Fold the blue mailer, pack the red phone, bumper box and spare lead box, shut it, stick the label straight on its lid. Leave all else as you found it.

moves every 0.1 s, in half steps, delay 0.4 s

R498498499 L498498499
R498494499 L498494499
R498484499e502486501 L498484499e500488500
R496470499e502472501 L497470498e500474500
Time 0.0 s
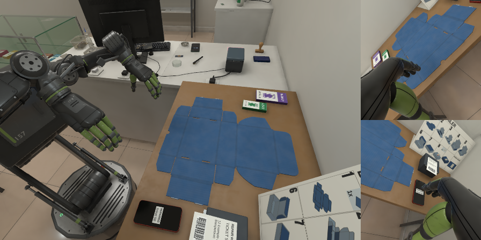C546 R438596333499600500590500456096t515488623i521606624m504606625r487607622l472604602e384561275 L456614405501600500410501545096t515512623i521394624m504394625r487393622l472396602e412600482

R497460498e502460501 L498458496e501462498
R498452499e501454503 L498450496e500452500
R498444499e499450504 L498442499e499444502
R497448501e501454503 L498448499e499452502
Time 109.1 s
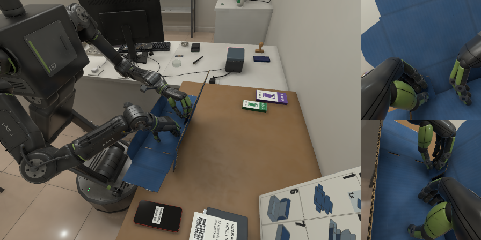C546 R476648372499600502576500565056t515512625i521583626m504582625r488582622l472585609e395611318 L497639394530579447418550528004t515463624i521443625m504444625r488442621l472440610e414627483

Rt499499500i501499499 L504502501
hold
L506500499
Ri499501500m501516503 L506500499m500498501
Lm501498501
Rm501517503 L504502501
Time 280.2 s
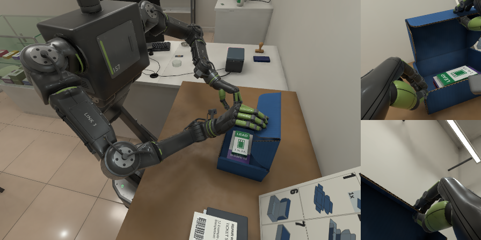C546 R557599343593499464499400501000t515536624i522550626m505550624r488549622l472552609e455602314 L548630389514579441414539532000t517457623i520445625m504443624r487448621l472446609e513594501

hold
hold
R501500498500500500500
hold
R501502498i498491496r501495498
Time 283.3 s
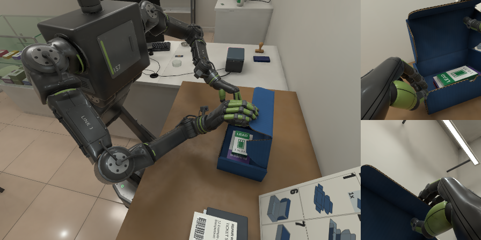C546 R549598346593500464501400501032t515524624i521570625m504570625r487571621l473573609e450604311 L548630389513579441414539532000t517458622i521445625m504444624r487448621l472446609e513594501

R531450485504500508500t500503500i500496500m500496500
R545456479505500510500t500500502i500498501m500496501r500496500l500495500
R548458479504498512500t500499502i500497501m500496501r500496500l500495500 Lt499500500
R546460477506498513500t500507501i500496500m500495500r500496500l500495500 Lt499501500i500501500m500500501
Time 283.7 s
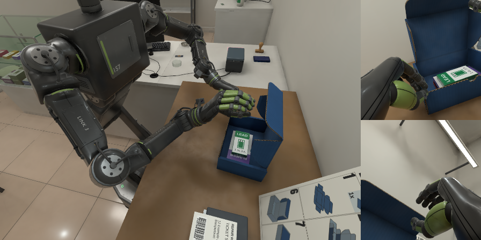C546 R545588348593501464502400500027t515526623i521568625m504569625r487569621l473572609e449602308 L548630389514579441414539532000t517457622i521445625m504443624r487448621l472446609e513594501

R546458477506500513500t500506500i500494500m500494500r500496500l500495500e524464496
R538464482505500510500t500503499m500497500r500495500l500495500 Lt499502501
R520480492t501510497i500494499m500497499 Li500500499
R505494496t500502500i500498500m500498500r500498500
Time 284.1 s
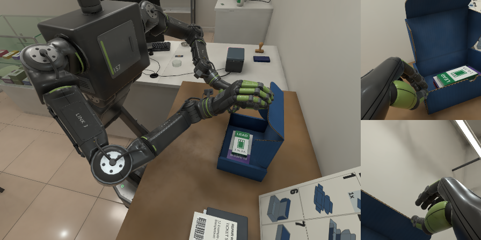C546 R555579344593510465510401497019t515530625i521563626m504563626r487563621l473565609e453596306 L548630389513579441414539532000t517457623i521445625m504443624r487448621l472446609e513594501

Rt500504499i500497499m500498499r500499500
R498500496t500508497i500495498m500497499 Lt498501500i499501500
Rt499498501i500501500m500499500 Lt499500500i499502500m500501501
Rm500500501 Lt499499500
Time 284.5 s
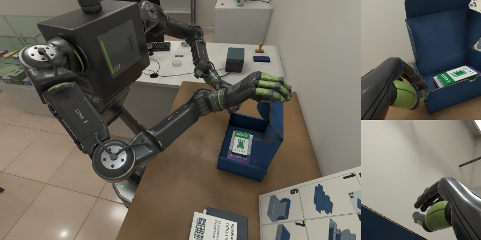C546 R562574341592517465516401494003t516539623i521556625m504558625r487558621l473559609e457590306 L548630389513579441413539532000t517457623i521445625m505443624r487448621l472446609e513594501

R499500497t500495502m500501501
R498502496 Lt498500500
Lt498502500i500501500m499500501
hold
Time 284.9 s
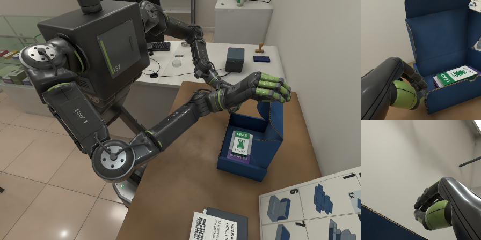C546 R562574341592517465516401494000t515540623i521555625m504556625r487558621l473559609e457590306 L548630389513579441413539532000t517457623i520445625m505443624r487448621l472446609e513594501

R499498497 Lt498503501i501500500
Lt499501500
R496510499498502496500 Li500501499
R493524500495502490500
R489532502497502491500 Lt499499500m500500501
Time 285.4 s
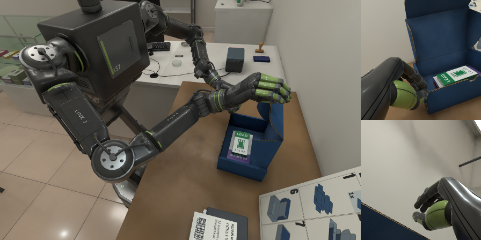C546 R562574340592517465516401494005t515537625i521557625m504557625r487558621l473559609e457591306 L548630389513579441413539532000t517458622i521445625m504444624r487448621l472446609e513594501

R486532503499500494500 Lt499496499i500503499m500501501
R485534505 Lt499494499i500504499
R485536505t500498500e493512503 Lt499496499i500503499
R488536504 Lt499500500i500501500m500501501
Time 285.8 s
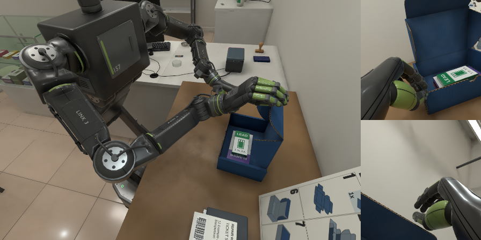C546 R561577340592512464511401496005t515537625i521557625m504557625r487558621l473559609e456592307 L548630389513579441414539532000t517458622i521445624m504444623r487448621l472446609e513594501

R492536502
R494536501t500496501
R498536499 Lt499501500i500501499m500500501
R502538497 Lt499502501
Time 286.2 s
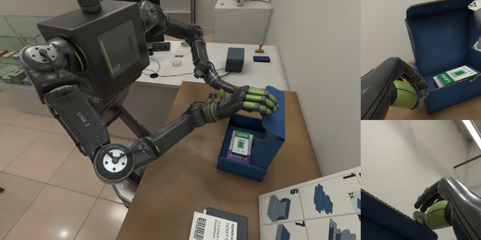C546 R557585342593510464510401497003t515539624i521557625m504557625r487558621l473559609e454596308 L548630389514579441414539532000t517457623i521446625m504443624r487448621l472446609e513594501

R505538496t500496501 Lr500495500l500495500
R505524496 Lt499500500m500501501l500494500
Rt500495501 Lt499499500i499502500r500502500l500501500
Lr500498500l500498500
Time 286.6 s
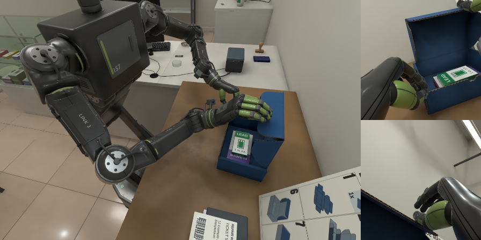C546 R556593342593511464510401496004t515538624i521557625m504557625r487558621l473559609e453599309 L548630389514579441414539532000t517457622i521445625m504444624r487448621l472446609e513594501

R501502498t500492502 Lt499500500r500504500l500504500
Lt498502500i500501500
R501498498506500513500t500491502e499492490 Lt498503501m499500501
R502494497510500528500 Li501500500r500495500l501495500
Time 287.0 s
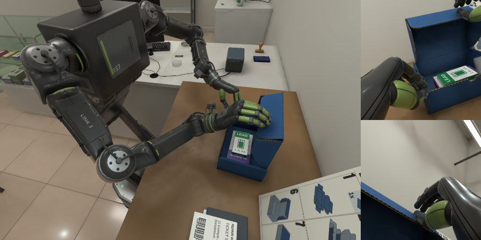C546 R557596342593510464510401497002t515540623i521557625m504557625r487558621l473559609e453601311 L548630389514579441413539532000t517457623i521445625m505443624r487446622l472443610e513594501

R501492496513500535500t501491502
R499492497515500536500t500490502i500502500m500502500r500502500l500502500 Lt499503501
R502492497515500536500t500489502e505474484 Lt499504501
R507492497515500536500t500487502i500504500m500504500r500504500l499504500 Li499500500
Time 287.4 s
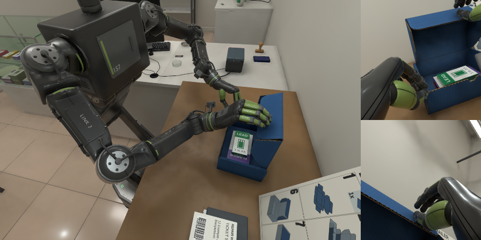C546 R557596342592518464517402494004t515538624i521557625m504557625r487558621l473559609e453601310 L548630389514579441414539532000t517457623i521445625m504444624r487448622l472446610e513594501

R510492495514500538500t500484501i500506500m500506500r500505500l499506500 Lt498505501
R513492494514500538500i500503500m500503500r500503500l500503500 Lt498504501
R514490493515500536500t500481500i500508500m500508500r500507500l500508500 Lt499503501
R515490491515500536500t500485500i500504500m500504500r500504500l500504500e527456499 Lt499500500i500502499m500501501
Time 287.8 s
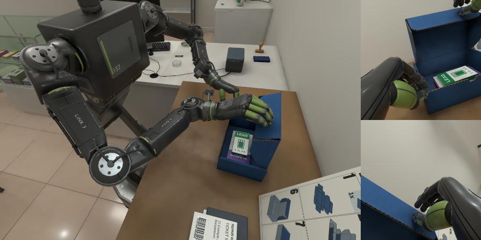C546 R557595342583545468542410484008t515536624i521558625m504558625r487559621l473561609e452597306 L548630389514579441414539532000t517457623i521444625m504444624r487442622l473440610e513594501

R517494492515500536500t500478499i500512500m500512500r500511500l500512500e527452499 Lt499499500
R517496492515500536500t500486499i500505500m500505500r500506500l500505500
R518496490515500536500t500478498i500514500m500515500r500513500l500514500 Lt499499500
R518498490515500536500t500485498i500509500m500509500l500509500
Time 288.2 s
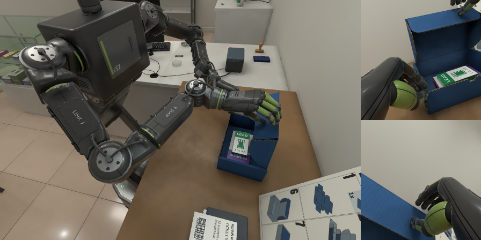C546 R559594341568569474564427476028t515523624i521566625m504566625r487566621l473569609e456590305 L548630389514579441414539532000t516459623i521444625m504444624r487442622l473440610e513594501

R514502493515500536500t500484498i500512500m500511500r500512500l501509500
R509506497515500536500t500493499 Lt499500500
R502512497513500535500t501498500i500504500l500502500
R498516499514500533500t500502501l499502500 Lt499501500
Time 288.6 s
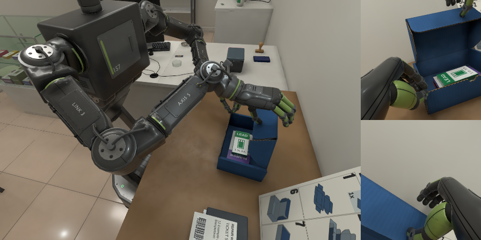C546 R562594340546587482581451469061t515502623i521578625m504579626r487578621l472582610e462580306 L548630389514579441414539532000t516458623i521445625m504444624r487442622l473440610e513594501

R497518501514500533500t500506501
R496520499514500533500t500505501i500496500m500496500r500496500l500498500
R489516502509500523500t500513502i500499500m500499500r500495500l500495500 Lt499499500
R480512506t500511502i500496500m500498499r500494500l500494500 Lt499498500
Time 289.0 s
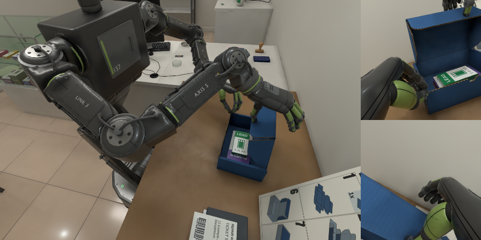C546 R563596340520598492591478465078t516493622i521587625m504586626r487587621l473587610e468574310 L548630389513579441414539532000t516458623i521445625m504444624r487442622l473440610e513594501

R474512507t501522501i500490500m500494499r500495500l500495500e488506485
R475512505t502528498i500484499m500491499r500495500l500496500 Lt499499500
R473514509499500497500t501516499i500491499m500494500 Lt499501500
R469520511497500493500i500489499m500492500r500490500l500491500 Lt499502500i501500500m500500501
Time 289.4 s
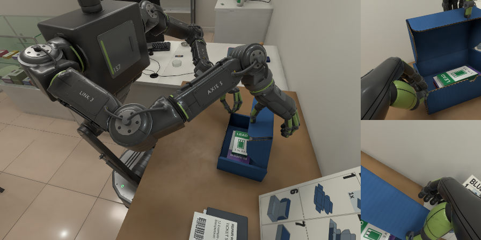C546 R561600341499600500593501464067t515503624i521584625m504584626r487583621l473584610e472571314 L548630389513579441414539532000t516458623i521446625m504444624r487442622l473440610e513594501

R476518508t500500499i500492500m500493500r500490500l500490500 Li500499500
Ri500494500m500495500
Rt500502500i500498500m500499501r501500500 Lt499499500i500501500m500501501
Rr501500500 Lt499497499i500503499
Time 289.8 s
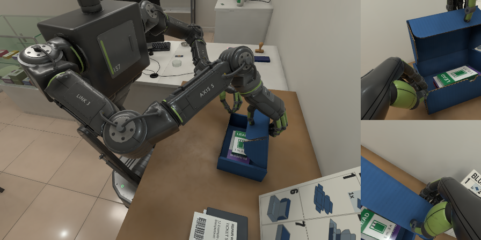C546 R555602343501600499593499464040t516522624i521575625m504577625r487577621l473579610e470573311 L548630389513579441414539532000t516458623i521445625m504444624r487442622l473440610e513594501

R498504499i500497500m500498500l500497500 Lt499496499m500502501
R487512501494500487500t500503500i500497500r500499500 Lt499497499
R472524506490500472500t500502500i500498500 Lm500501501
R463532509487500465500m500499500 Lt499499500r500507500l500505500
R463536509485500464500t499501500 Li500501500r500501500l500500499
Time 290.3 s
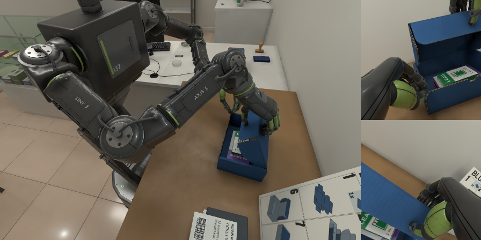C546 R553604344502600499593497465039t515517624i521571625m504572626r488570622l473570610e468575310 L548630389514579441414539532000t517458623i521445625m504444624r487442622l473440610e513594501

R467538510485500464500i500499500 Lt499500500
R467540510487500465500t499501500i500500499 Lt499501500l500498500
R470544509487500465500t499501500e459546493 Lt499502501i500501500r500498500
R474542507487500465500e463544498 Lt499503501i500499500m499500501
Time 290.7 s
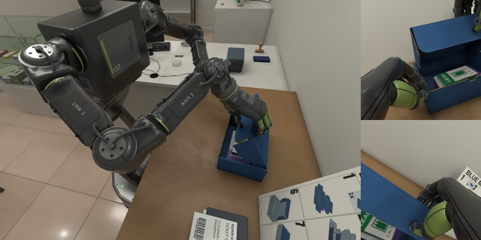C546 R549607345519598492592479465038t516517624i521570625m504570625r488570622l473567610e462581305 L548630389514579441414539532000t517457623i521446624m505444624r487444622l473441610e513594501

R483528503490500475500i500500501
R493512500t499501500 Lt499504501
hold
Lt499503501
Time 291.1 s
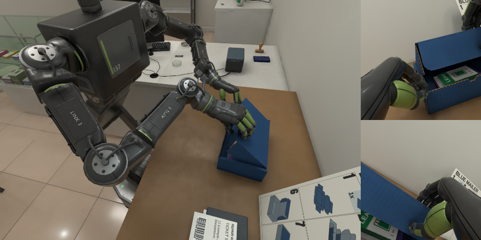C546 R543614347541590484584456468039t516516625i521570625m504570625r488570622l473567610e453591303 L548630389514579441414539532000t517457623i521445625m505444624r487443622l472441609e513594501

Li500501500
R499502497
R493514500497500491500
R486528503493500481500 Lt500501500
